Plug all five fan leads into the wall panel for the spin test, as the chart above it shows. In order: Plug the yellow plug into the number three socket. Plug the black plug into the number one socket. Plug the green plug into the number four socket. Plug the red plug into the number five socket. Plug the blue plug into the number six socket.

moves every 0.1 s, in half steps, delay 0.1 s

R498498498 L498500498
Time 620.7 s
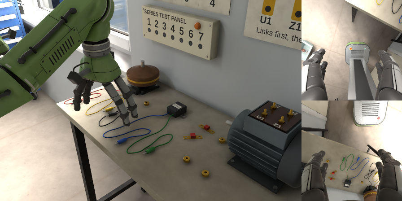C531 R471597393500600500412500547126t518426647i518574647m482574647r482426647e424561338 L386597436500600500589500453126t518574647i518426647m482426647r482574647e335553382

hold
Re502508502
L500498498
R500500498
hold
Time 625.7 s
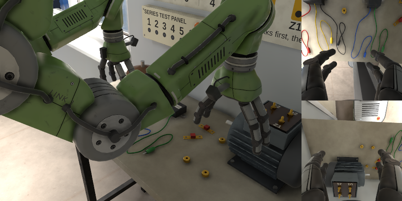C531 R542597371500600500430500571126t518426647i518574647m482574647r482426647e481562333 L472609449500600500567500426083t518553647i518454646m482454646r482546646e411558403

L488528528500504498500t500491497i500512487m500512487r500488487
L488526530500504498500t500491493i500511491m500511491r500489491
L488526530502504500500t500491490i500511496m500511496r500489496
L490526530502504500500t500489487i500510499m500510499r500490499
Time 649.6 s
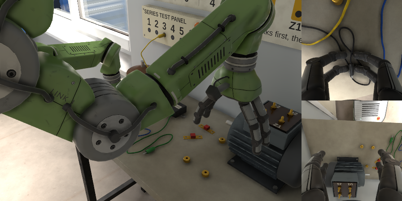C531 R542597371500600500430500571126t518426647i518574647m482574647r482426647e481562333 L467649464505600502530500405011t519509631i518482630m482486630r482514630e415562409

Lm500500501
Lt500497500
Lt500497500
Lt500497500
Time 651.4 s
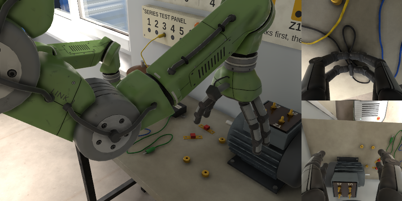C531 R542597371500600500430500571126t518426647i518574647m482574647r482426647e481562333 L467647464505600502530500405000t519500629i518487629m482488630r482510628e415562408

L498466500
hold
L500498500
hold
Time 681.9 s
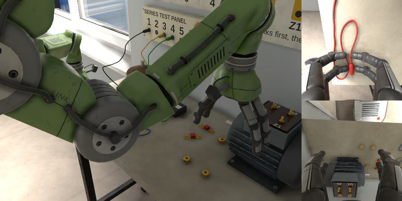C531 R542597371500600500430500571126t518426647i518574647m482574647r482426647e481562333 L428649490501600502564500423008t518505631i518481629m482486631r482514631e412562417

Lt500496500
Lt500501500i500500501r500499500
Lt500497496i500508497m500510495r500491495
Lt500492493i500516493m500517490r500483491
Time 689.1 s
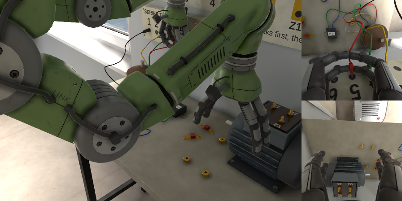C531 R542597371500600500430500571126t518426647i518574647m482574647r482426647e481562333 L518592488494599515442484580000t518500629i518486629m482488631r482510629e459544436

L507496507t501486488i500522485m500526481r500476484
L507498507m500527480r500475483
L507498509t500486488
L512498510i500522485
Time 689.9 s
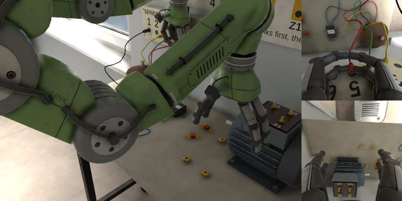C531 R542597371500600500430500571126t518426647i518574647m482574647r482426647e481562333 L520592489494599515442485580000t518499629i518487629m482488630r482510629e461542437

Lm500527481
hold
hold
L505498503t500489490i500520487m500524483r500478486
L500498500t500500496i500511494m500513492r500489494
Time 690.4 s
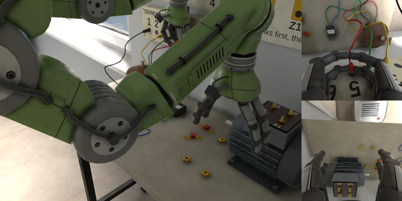C531 R541597370500600500430500571126t518426647i518574647m482574647r482426647e481562333 L520592489495599515442485580000t518499629i518487629m482488630r482510629e461542437

Lt500514501i500499500m500498499r500503500
L500498500t500519503i500494502m500493501r500508502
L495492497t500518503i500491503m500492501r500509502
L488488488t500509501i500494502m500493500r500509502
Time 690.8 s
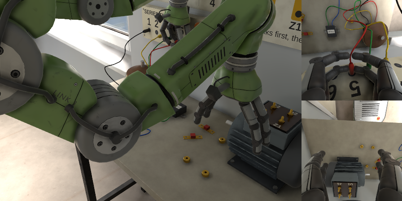C531 R542597371500600500430500571126t518426647i518574647m482574647r482426647e481562333 L520592489495599515442484580008t518511630i518487629m482486630r482513629e461542437

L474482474m500497500r500503501
L460480459500504500500t500499500
L442486446498526500500t500499500m500501500
L428496438496552503500
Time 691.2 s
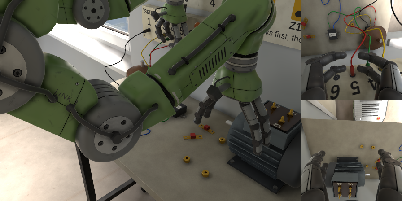C531 R542597371500600500430500571126t518426647i518574647m482574647r482426647e481562333 L516589485495599515443485581023t518520631i518481631m482480631r482520631e456545433

L424508434494574503500
L428516436494588503500
L435522441494594503500
L443528444495596505500
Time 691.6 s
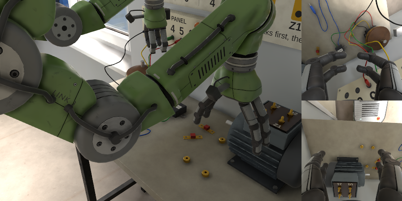C531 R542597371500600500430500571126t518426647i518574647m482574647r482426647e481562333 L501589471502599514488486598023t518519631i518481631m482481631r482520631e439552422

L450532447495596505500
L456534446495596505500
L462536447497594507500
L466540446497594507500
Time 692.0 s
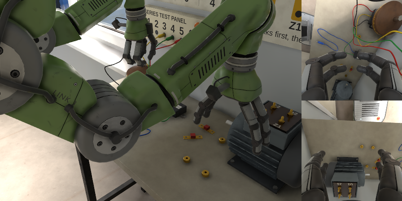C531 R542597371500600500430500571126t518426647i518574647m482574647r482426647e481562333 L491596459507599507555490583023t518519631i518481631m482481631r482520631e426556413

L472544446499594504500
L476548447499594504500
L478554445499594506500
L480560444501594506500
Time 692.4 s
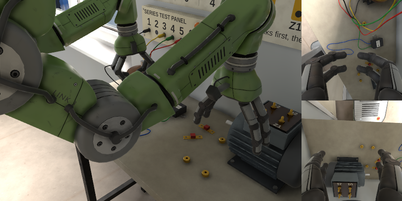C531 R542597371500600500430500571126t518426647i518574647m482574647r482426647e481562333 L485605448506600502596493528023t518519631i518481631m482481631r482520631e417557407

L482568444503596504500
L484572446503594504500
L488580447503592504500
L491586453502586502500
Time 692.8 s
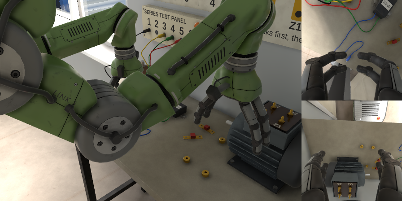C531 R542597371500600500430500571126t518426647i518574647m482574647r482426647e481562333 L482619436502600500591498459023t518519631i518481631m482481631r482520631e411559402

L493580467502568500500
L497566480502548498500
L499546490502526498500
L497528496
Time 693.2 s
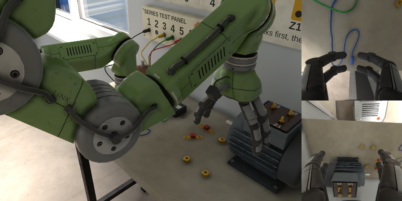C531 R542597371500600500430500571126t518426647i518574647m482574647r482426647e481562333 L481636429501600501559500420023t518519631i518481631m482481631r482520631e409563401

L500512498
hold
L498500500500500500500
hold
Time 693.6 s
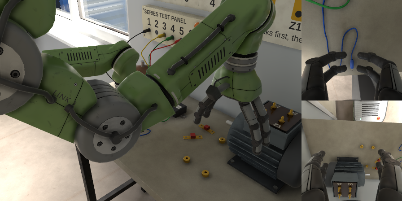C531 R542597371500600500430500571126t518426647i518574647m482574647r482426647e481562333 L481640429501600501556500417023t518519631i518481631m482481631r482520631e409564401

hold
L491514493500498500500
L482530488500494500500
L486536490
L493532495
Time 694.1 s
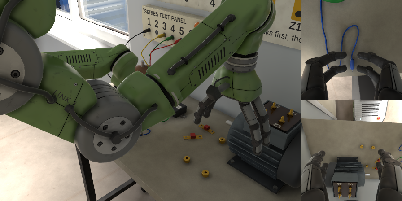C531 R542597371500600500430500571126t518426647i518574647m482574647r482426647e481562333 L479643428501600501558500418023t518519631i518481631m482481631r482520631e408565401

L498526498
L500520500
L500510500
hold
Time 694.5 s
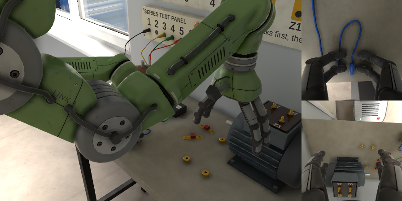C531 R542597371500600500430500571126t518426647i518574647m482574647r482426647e481562333 L478649427501600501558500419023t518519631i518481631m482481631r482520631e408567401

hold
Lt500495500i500505500m500505500r500495500
L498504498
Li500505500
Lt500497500i500505500m500504500r500495500
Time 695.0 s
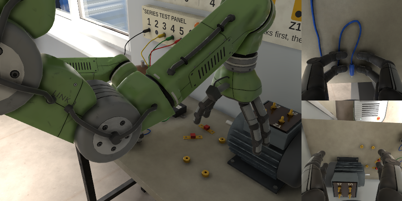C531 R542597371500600500430500571126t518426647i518574647m482574647r482426647e481562333 L479650427501600501558500419016t518516631i518484631m482484630r482516630e408567401

L496504501i500505500m500504501
Lt500497500i500505500m500504501r500496501
Lt500497500i500505500m500499500r500501500
Lt500496500i500505500m500499500r500501500
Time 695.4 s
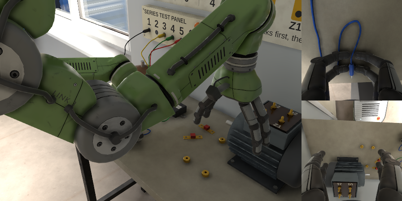C531 R542597371500600500430500571126t518426647i518574647m482574647r482426647e481562333 L479649427501600501558500419008t518513631i518489631m482487630r482513630e408567401

Lt500496500i500505500
Lt500496500i500505500
Lt500496500i500505500
Lt500496500i500505500
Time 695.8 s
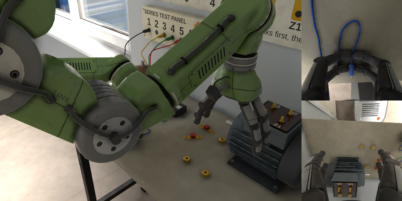C531 R542597371500600500430500571126t518426647i518574647m482574647r482426647e481562333 L479650427501600501558500419000t518509631i518493631m482486630r482514630e408567401

Lt500496500i500506500
Lt500498498i500505497m500504499r500496499
Lt500493494i500513491m500512494r500488494
Lt500488490i500519485m500518489r500482489
Lt500487491i500520485m500519488r500481488
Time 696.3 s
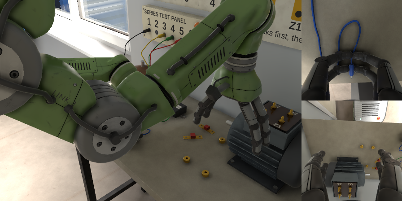C531 R542597371500600500430500571126t518426647i518574647m482574647r482426647e481562333 L479650427502600501558500419000t518508630i518495630m482488629r482512629e408567401

Lm500518489r500482489
L498500498i500519487
L498490500
L500476502500498500500
L505454507500484498500
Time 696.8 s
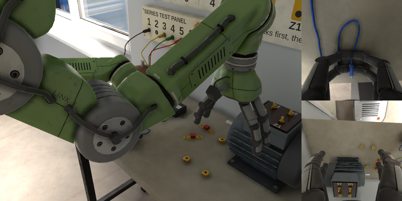C531 R542597371500600500430500571126t518426647i518574647m482574647r482426647e481562333 L478649427501600501558500419000t518507630i518495630m482489629r482512629e408567401

L506434515498468498500
L512418527498442498500i500519486
L513414534496420499500
L516418540498408498500
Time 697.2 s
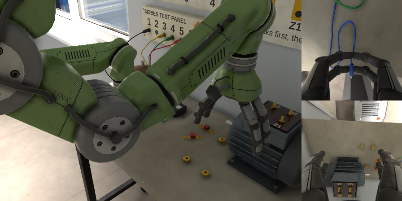C531 R542597371500600500430500571126t518426647i518574647m482574647r482426647e481562333 L480636430503600500576498435000t518507630i518496630m482489629r482512629e408564401

L518426542498406498500
L522434541497406496500
L522440539499406496500
L524444539501408496500
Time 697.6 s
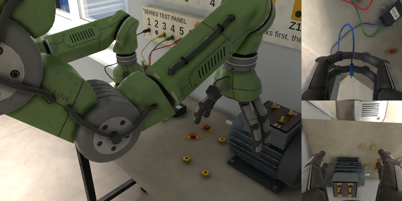C531 R542597371500600500430500571126t518426647i518574647m482574647r482426647e481562333 L484621439505600500600495497000t518507630i518496630m482489629r482512629e413562403

L526448537501408496500
L528452536502408498500
L530456536502406498500
L534458536503406495500
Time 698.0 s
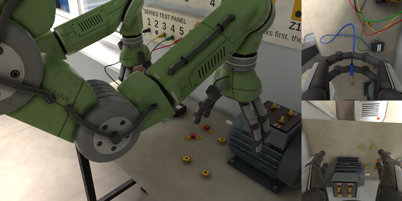C531 R542597371500600500430500571126t518426647i518574647m482574647r482426647e481562333 L490610448506600505579492561000t518507630i518496630m482489629r482512629e420561407

L535460535504408497500
L542462536504408497500
L546466538504408499500
L552466541506408499500
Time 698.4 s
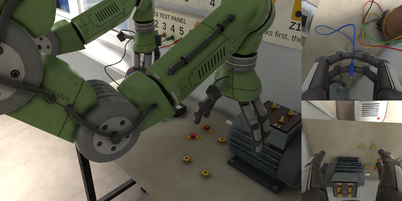C531 R542597371500600500430500571126t518426647i518574647m482574647r482426647e481562333 L498601456503599511522489597000t518507630i518496630m482489629r482512629e431559413

L557466544506408499500
L564468549506410499500
L566472551504418499500
L562476548504442499500
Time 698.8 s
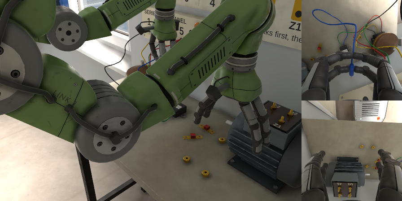C531 R542597371500600500430500571126t518426647i518574647m482574647r482426647e481562333 L510595465494599513457486589000t518507630i518496630m482489629r482512629e448552422

L549482541504470499500
L533488530502488498500
L517494518
L505496507
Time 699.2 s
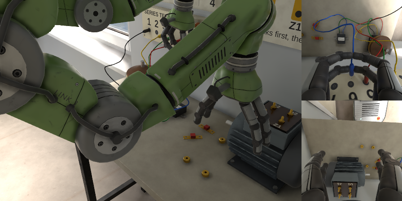C531 R542597371500600500430500571126t518426647i518574647m482574647r482426647e481562333 L521591474489599512433484572000t518507630i518496630m482489629r482512629e461544430

L500498502
hold
hold
hold
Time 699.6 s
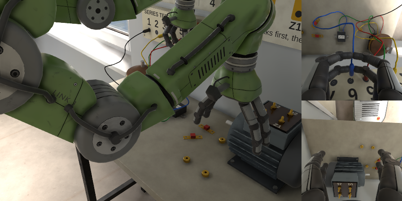C531 R542597371500600500430500571126t518426647i518574647m482574647r482426647e481562333 L522591475490599512433484572000t518507630i518496630m482489629r482512629e462544431

hold
hold
hold
hold
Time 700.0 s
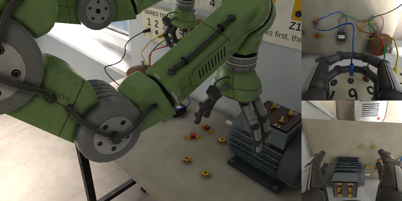C531 R542597371500600500430500571126t518426647i518574647m482574647r482426647e481562333 L523591476490599512433484573000t518507630i518496630m482489629r482512629e462544431

L503498504498504502500
L507498507498506502500
L507498509
L505502507
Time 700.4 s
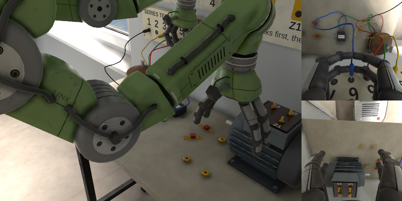C531 R542597371500600500430500571126t518426647i518574647m482574647r482426647e481562333 L523591476489599512435484574000t518507630i518496630m482489629r482512629e464542432

L505502505
L505498505
L503498504
L503498504
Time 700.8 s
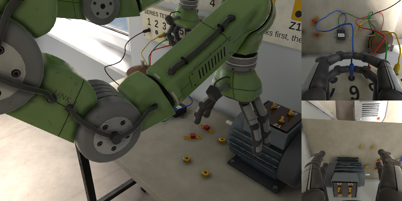C531 R542597371500600500430500571126t518426647i518574647m482574647r482426647e481562333 L525592478489599512435484574000t518507630i518496630m482489629r482512629e465541433

hold
hold
L500498502
hold
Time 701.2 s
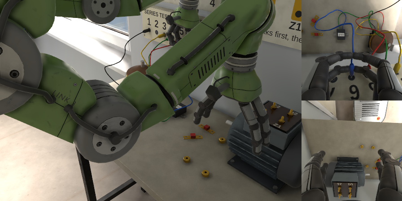C531 R542597371500600500430500571126t518426647i518574647m482574647r482426647e481562333 L525591478489599512435484574000t518507630i518496630m482489629r482512629e466541433

Lt501485490i500522484m500520487r500479487
L503498504t501484488i500524481m500522485r500477485
L505498505i500524480m500523484r500477484
L507498509t500484488i500525480
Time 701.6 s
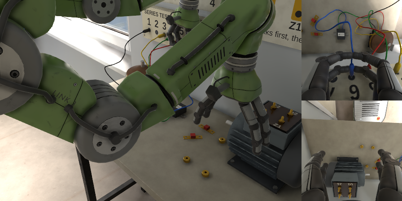C531 R542597371500600500430500571126t518426647i518574647m482574647r482426647e481562333 L526592479489599512435484574000t519506630i518496630m482489629r482511629e466541434

L507498509502500498500
L509498509503500495500
L510496511503500495500
L512496512
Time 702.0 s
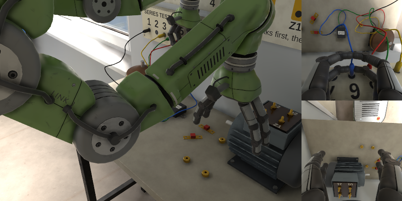C531 R542597370500600500430500571126t518426647i518574647m482574647r482426647e481562333 L527592479491599513435485574000t519506630i518496630m482490628r482512629e466541434

L510498511
Lr500476484
L507498509502502500500
hold
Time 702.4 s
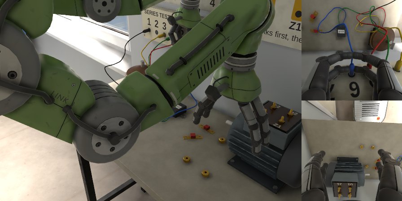C531 R542597371500600500430500571126t518426647i518574647m482574647r482426647e481562333 L528592480492599513434485574000t519506630i518496630m482490628r482512629e467540434

hold
L507498507500500500500
Li500524481m500522485r500477485
L503498504t500490492i500516487m500516490r500483489
